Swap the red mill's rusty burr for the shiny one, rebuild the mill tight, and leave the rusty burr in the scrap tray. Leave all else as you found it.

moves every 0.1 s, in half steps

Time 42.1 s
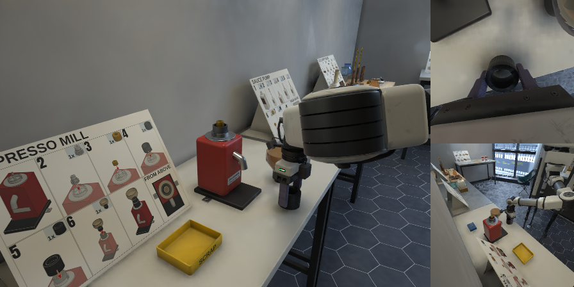C522 R550613421500600499569500572059e536528336

R500516500
R500512500
R500508500
R500508500500500500500
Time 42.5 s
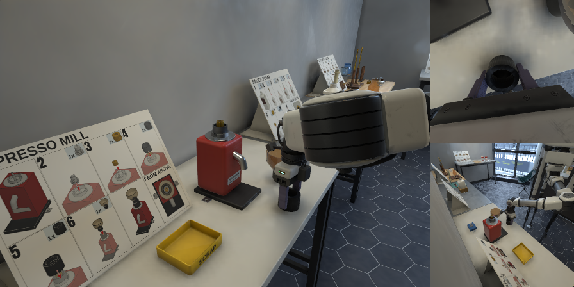C522 R550614421501600500569500572059e536529335

hold
hold
R500504500498500501517
R500500500
hold
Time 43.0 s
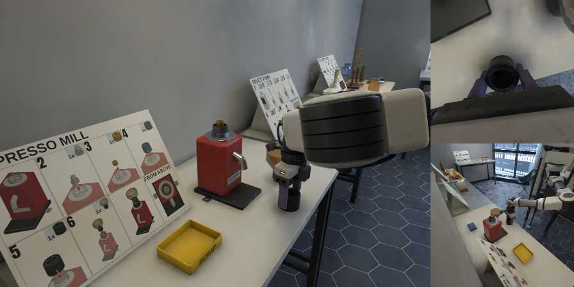C522 R550614421501600500569500572065e536529335

hold
hold
hold
hold
R500478500
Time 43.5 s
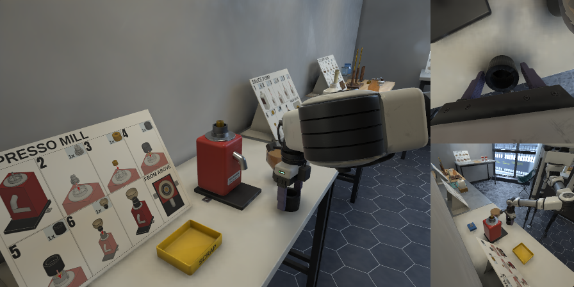C522 R550614421500600500569500572076e536529336

R500454500501502502500
R500430500502508503500
R498418501503518505500
R497410502506526508500
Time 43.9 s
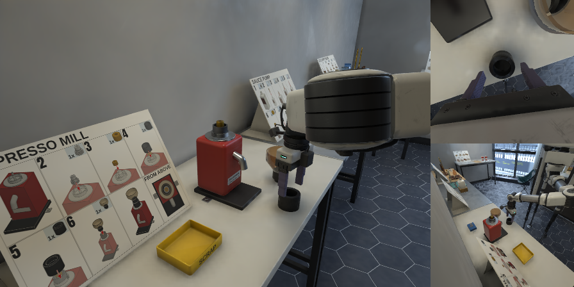C522 R550604421499600501572500569076e536521333

R498410501507532510500
R498410501507534510500
R497410502506534513500
R495412503506534513500
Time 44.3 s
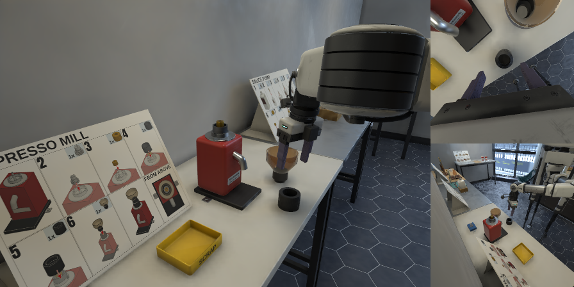C522 R549582422491599508588504548076e538509329

R493414505504536512500
R486420508502536510500
R478426511500536510500
R470436514499536508500
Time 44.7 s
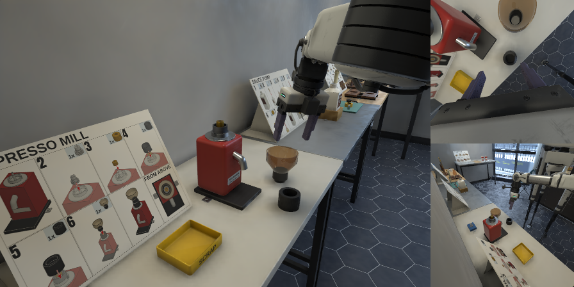C522 R546564423485598514596511524076e540501326

R465442517497536507500e501488509
R456452521493536505500
R450460526492536503500
R442472529491536501500
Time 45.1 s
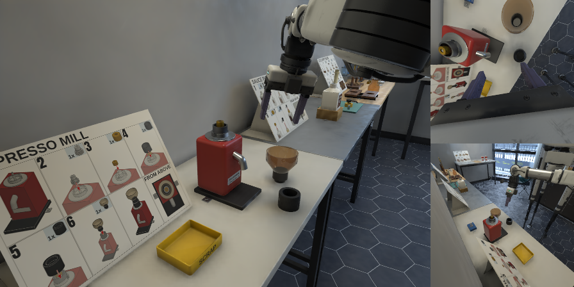C522 R537554428486598514599515497076e540498329

R436480531490536500500
R430490532488534496500
R424494534487534495500
R422498535488534494500
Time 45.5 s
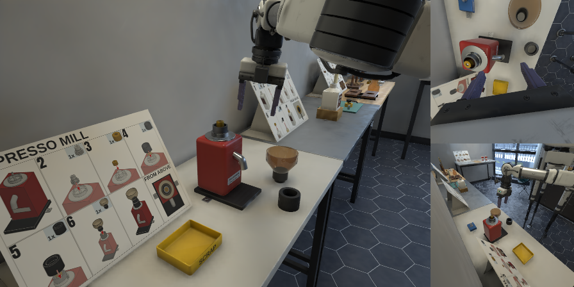C522 R525551433490599510596512474076e538499339

R421500537488534494500
R422502535490534493500
R427504535490532493500
R441512527492526496500
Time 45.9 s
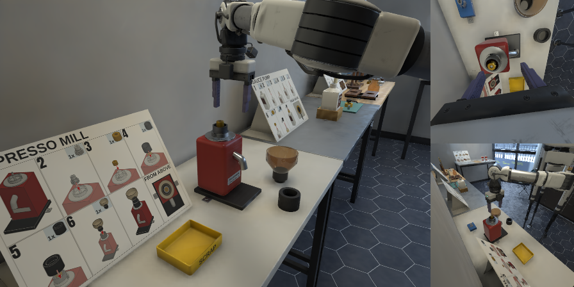C522 R509551441498600503587503450076e537502355

R459522519496518498500
R480524509499510498500
R492520503
hold
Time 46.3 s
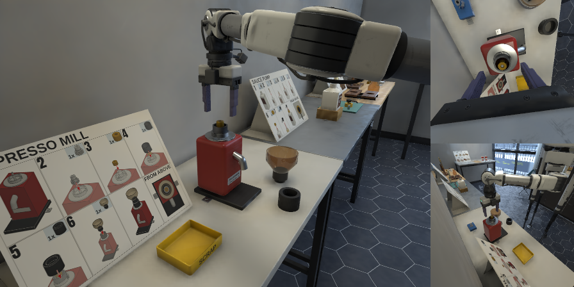C522 R501555444501600500580500440076e536505361

R500504500
hold
hold
hold
R500518500500500500486
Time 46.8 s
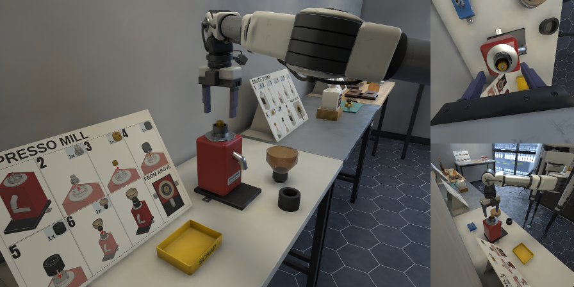C522 R501556444500600500580500441076e536505361

R498538501
R498548501
R501542502
R502532499
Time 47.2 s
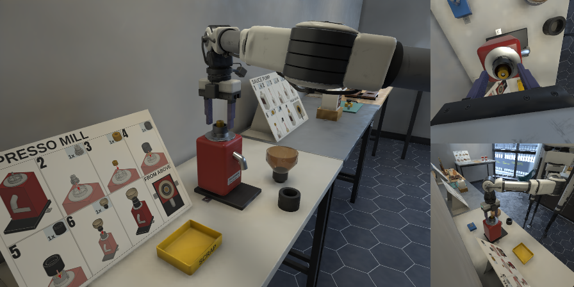C522 R501565445500600500580500441062e536509361

R500522500
R500512500
hold
R500500500
hold
R500500500500500500494
hold
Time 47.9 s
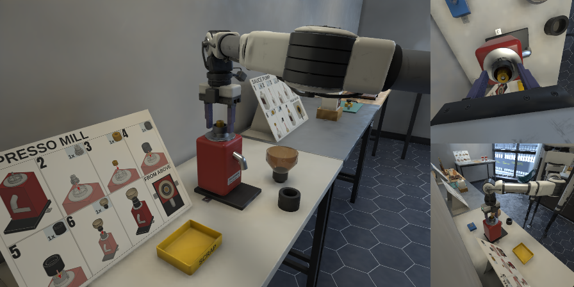C522 R501567445500600500580500441062e536511360

hold
hold
R500500500500500500494
hold
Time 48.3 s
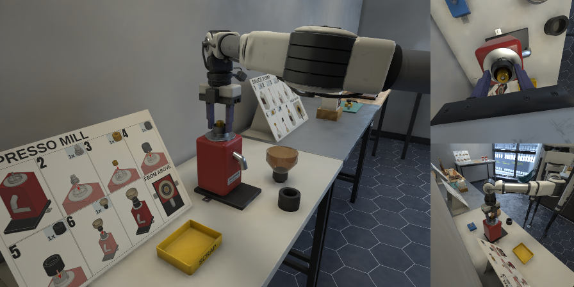C522 R501567445500600500580500441050e536511360

R500500500500500500494
hold
R500500500500500500494
hold
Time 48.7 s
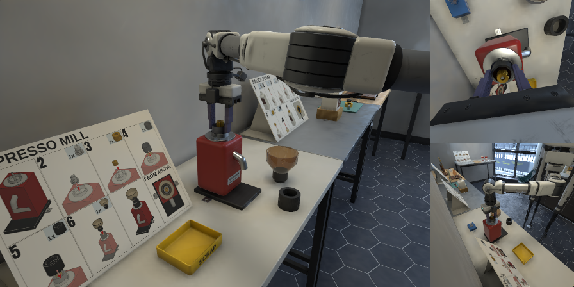C522 R502567445500600500580500440044e536511360

R498500501500500500494
hold
hold
R498484501
R498468501
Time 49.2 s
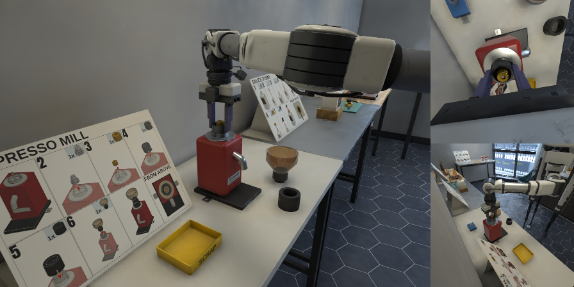C522 R501567445501600500580499440043e536510361

R498458501
R498456501
R500450500500502500500
R503444493500506500500
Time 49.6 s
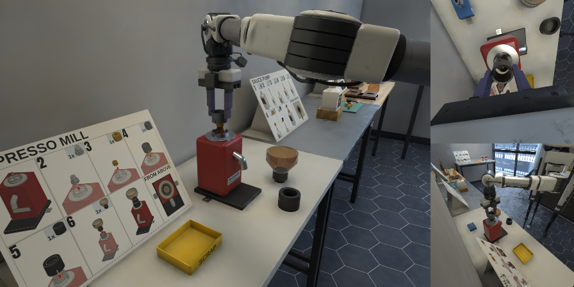C522 R501556445501600500580500440043e536506361

R507450465498512501500
R514464434498516501500
R518480407500516500500
R519494396500518497500
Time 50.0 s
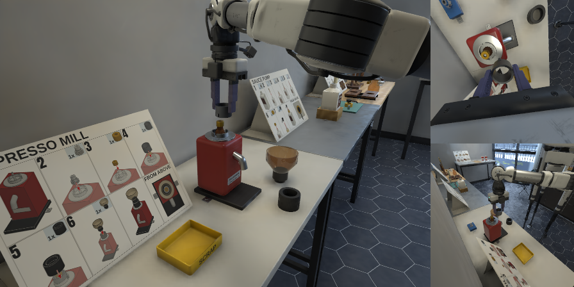C522 R504549430499600500573501431043e537501348

R522506392499518498500
R523518393499520498500
R522540403499522498500
R517564417499524498500e516544418
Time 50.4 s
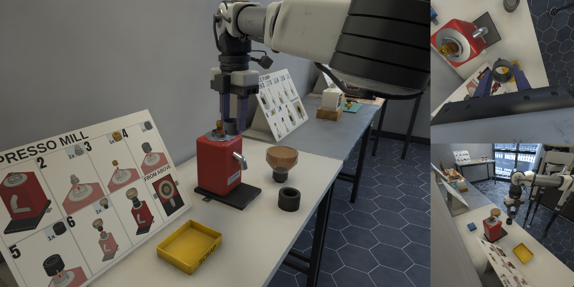C522 R508553411499600500563501422043e540503326

R512588440499524498500
R508600463500522497500
R505606479499520498500
R503608490500518500500
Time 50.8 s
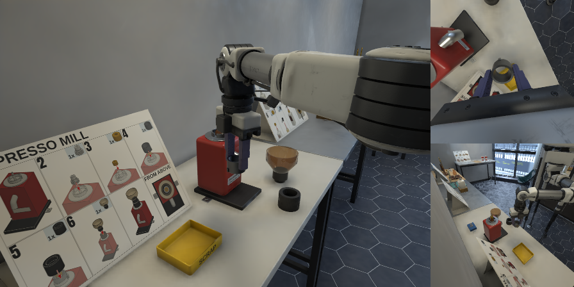C522 R510576401500600500548500412043e541515317

R503610498500518500500
R500610500500518500500
R500606500501516502500
R500602500501514502500
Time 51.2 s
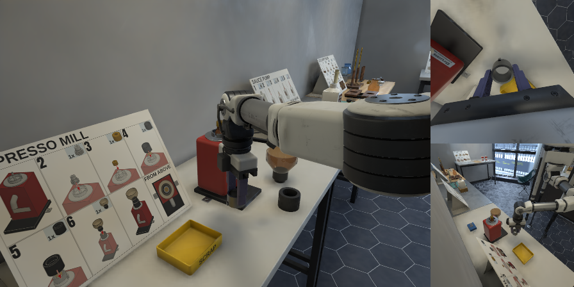C522 R510597401500600500538500407043e541526317

R500584500500510500500
R500564500
R500540500
R500522500
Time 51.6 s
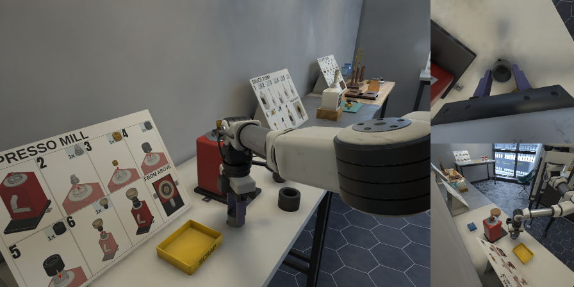C522 R510612401500600500534500406043e541533319

R499514498
R500512500
hold
R501506502
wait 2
R501504502500500500518
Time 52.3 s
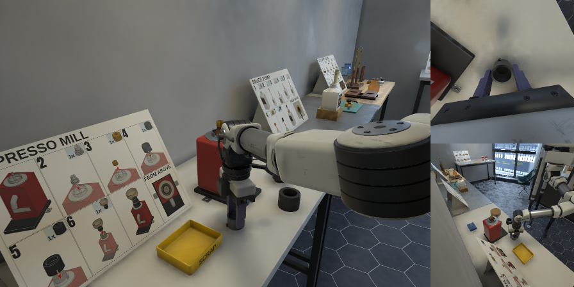C522 R510614401500600500534500406043e541534319

R501502502
R501500502
hold
hold
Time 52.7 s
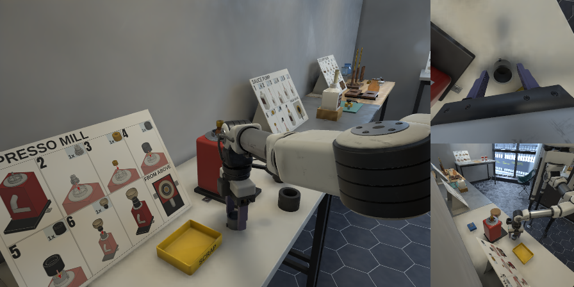C522 R510614401500600500534500406061e541534319

hold
hold
R500480500e500498497
R500456500
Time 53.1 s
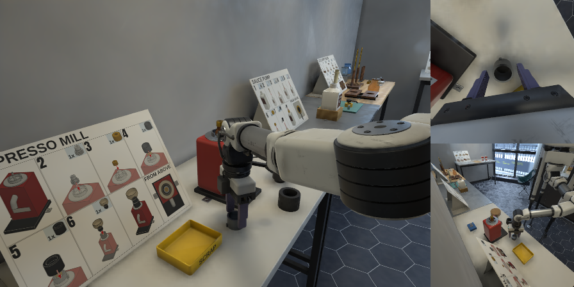C522 R510611401500600500534500406061e542534318

R499430498502506506500
R496410501505512511500
R496400501506514515500
R496396501506516515500
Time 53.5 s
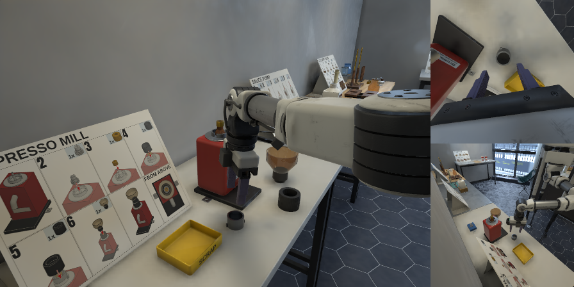C522 R509595402493600503527505404061e542525314

R497394502503516515500
R496394505503516515500e508450487
R495394511503516515500e507454493
R493398517502518513500
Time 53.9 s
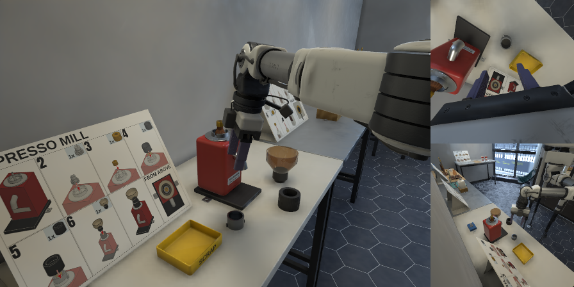C522 R509572403482598508515510402061e544514311

R490404534499520508500
R488412552497522502500
R486432574493524497500
R483454588491524491500
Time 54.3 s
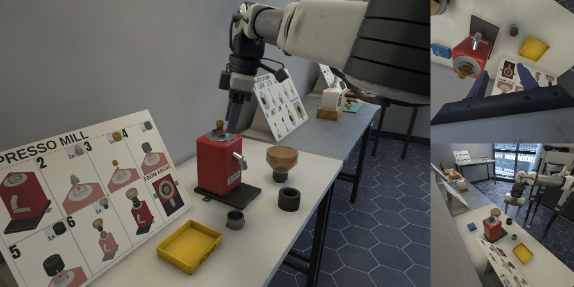C522 R506553415482598508496507400061e541504321

R483478598491522487500
R484492602488520484500
R484500599490520483500
R485502594491518484500
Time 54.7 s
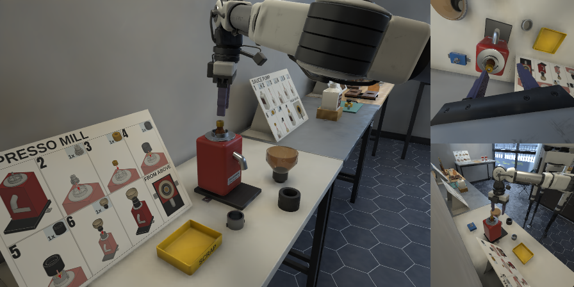C522 R503551436495600502482502402061e536503347

R488514570494514487500
R492522545497508492500
R495524521499504498500
R497520507500502500500
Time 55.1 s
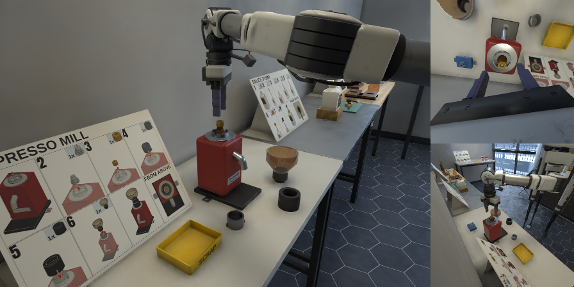C522 R501555445500600500476500403061e536506362

hold
R499504498
hold
hold
hold
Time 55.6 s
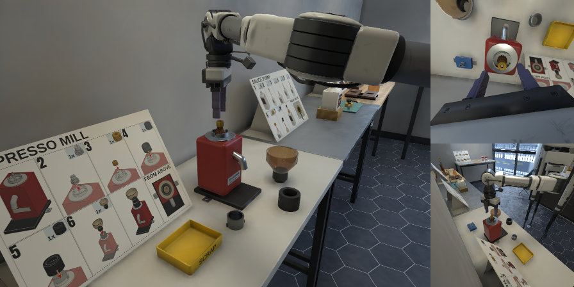C522 R501556445500600500476500403061e536506361

R503514500500500500476
R503526500
R503532500
R500528500
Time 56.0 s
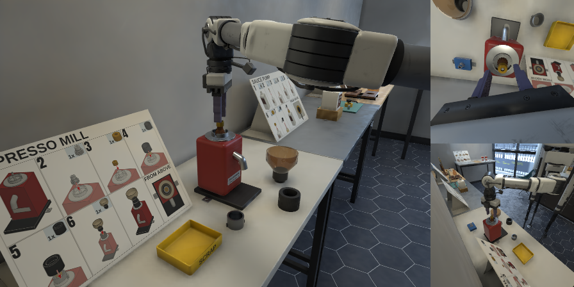C522 R502560445500600500476500403040e536508361

R500522500
R500514500
R500508500
hold
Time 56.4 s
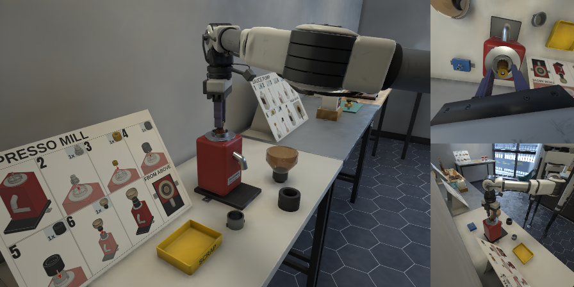C522 R502563445500600500476500403037e536510361

hold
hold
R500500500500500500462
hold
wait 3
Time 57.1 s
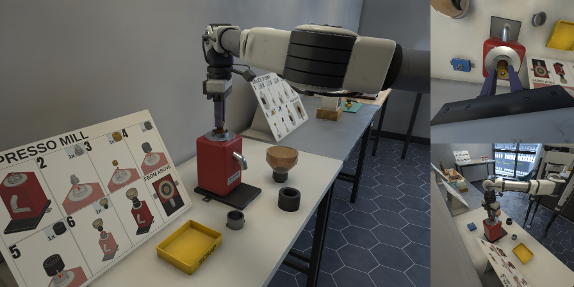C522 R501564444500600500476500403020e536510361

hold
hold
hold
R501498502500476500500
R501498502500434500500
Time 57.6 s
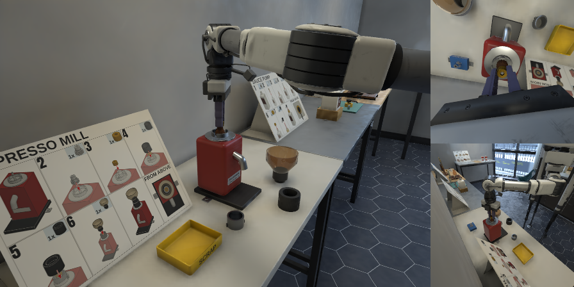C522 R501564444500600500488500401020e536510361

R501498502501404502500
R501498502501392502500
R501498502501390502500
R501500502501390502500
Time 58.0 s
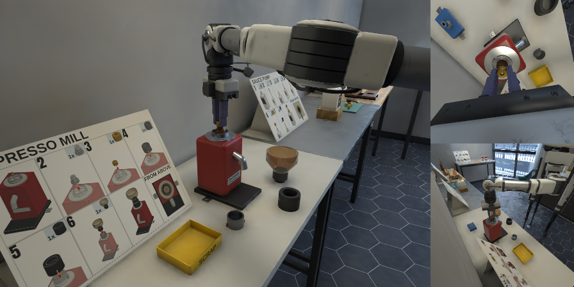C522 R502563444500600500561500421020e536509360

R501500502501392502500
R501500502501392502500
R501500502501392502500
R500500503501392502500
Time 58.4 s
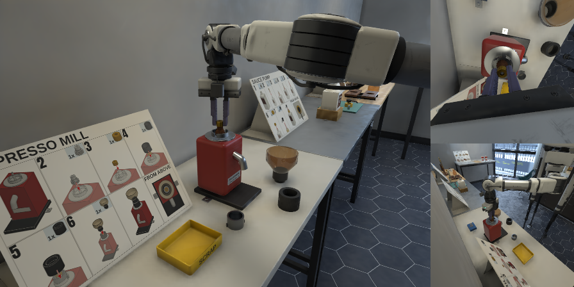C522 R502563444500600500599500488020e536507361

R500500503501390502500
R500500503501390502500
R500500503500392503500e502496499
R500500503500392503500
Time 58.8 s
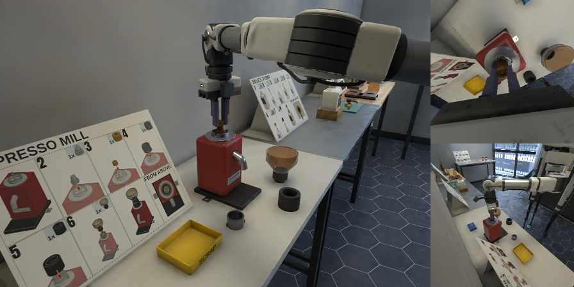C522 R502563444501600500578500562020e536506361

R500500503500392503500
R500500503500392503500
R500500503500390503500
R500500503500390503500
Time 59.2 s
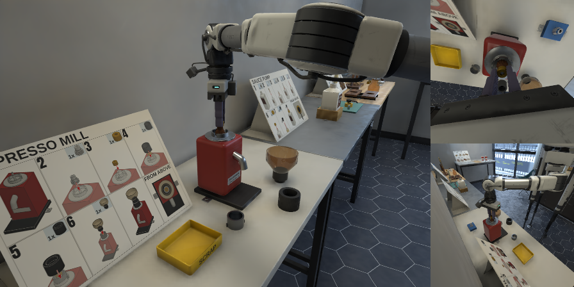C522 R502563444501600500510500599020e537504361

R500500503500392503500
R498500501500392503500
R498500501501392502500
R500500500501392502500
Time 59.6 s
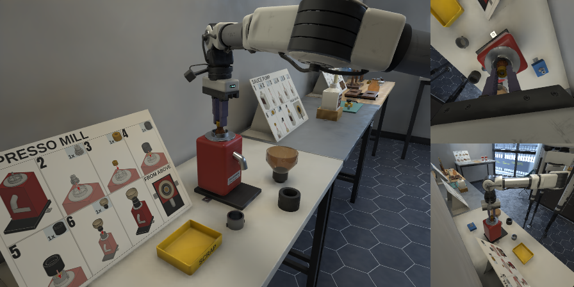C522 R502563444501600500437500578020e537501361

R500500500500390503500
R500500500498390501500
R500500500500414500500
R500500500500458500500
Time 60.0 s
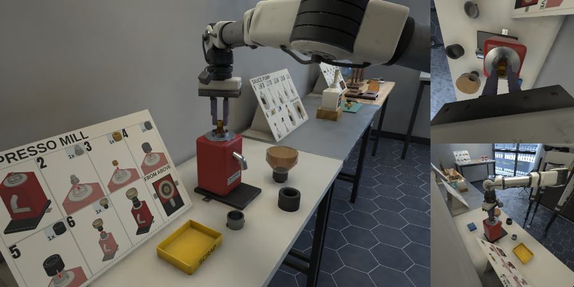C522 R502563445500600500403500525020e538498362

hold
hold
R500500500500500500513
hold
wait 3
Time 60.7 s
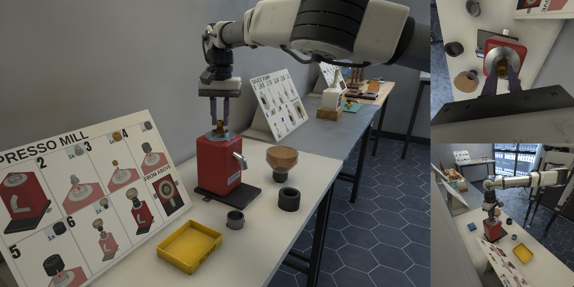C522 R502563445500600500402500520022e538498362

hold
R500500500500506500500
R500500500500544500500
R500500500500584500500
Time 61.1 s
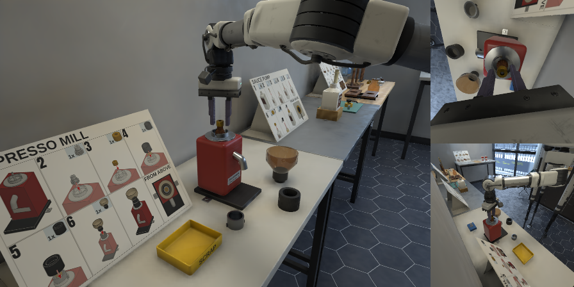C522 R502563445500600500405500532033e538499362

R500500500500604500500
R500500500500606500500
R500500500500606500500
R500500500499608498500
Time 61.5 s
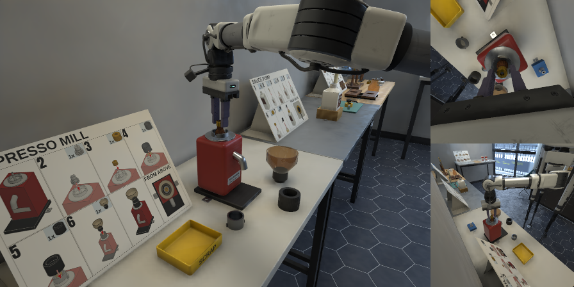C522 R502563444500600500453500589033e537501361

R500500500499608498500
R500500503500608500500
R501500502500608500500
R500500500500608500500
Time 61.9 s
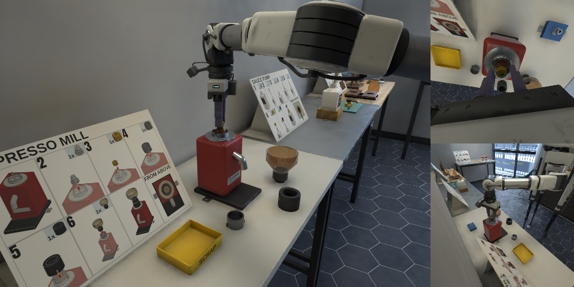C522 R502563445500600500530500595033e537504361

R499500498500608500500
R500500500499608498500
R500500500499608498500
R500500500499608498500
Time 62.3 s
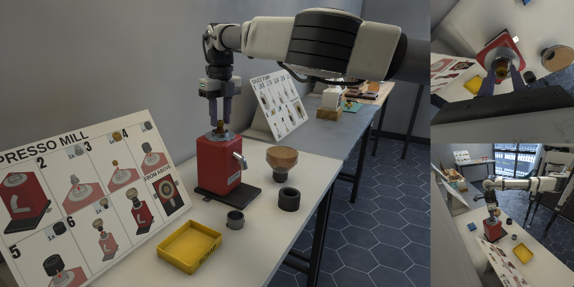C522 R502563445500600500589500546033e536506361

R500500500500606500500
R501500502502606499500
R500500500499608498500
R499500498499608498500
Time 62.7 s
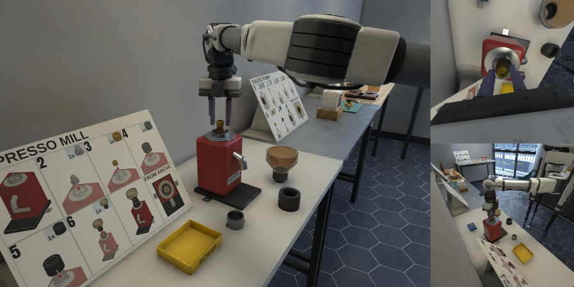C522 R502563445500600500598500480033e536507361

R500500500500608500500
R500500500500608500500
R500500500499608498500
R500500500499608498500
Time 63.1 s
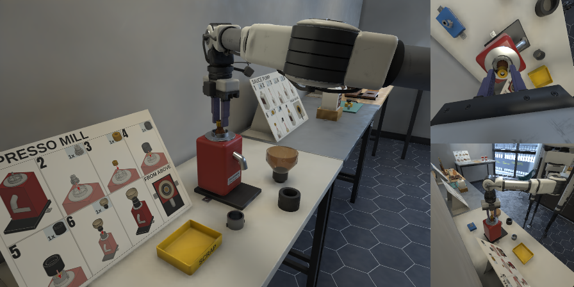C522 R502563444500600500546500411033e536509361

R500500500500608500500
R500500500500608500500
R500500500500606500500
R501500502499606498500
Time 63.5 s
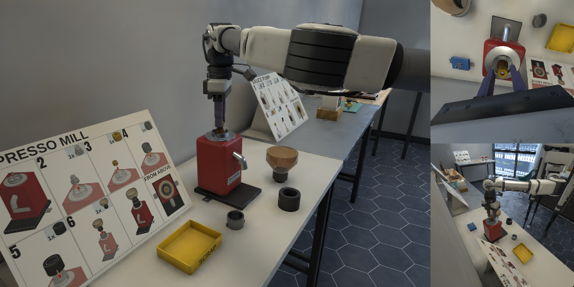C522 R502563444500600500479500402033e536510360

R500500500499608498500
R500500500500602500500
R500500500500564500500
R500500500500524500500
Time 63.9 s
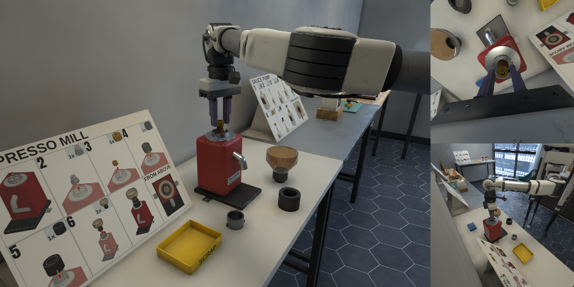C522 R502563445500600500418500443033e536511360

hold
hold
R500500500500500500467
hold
hold
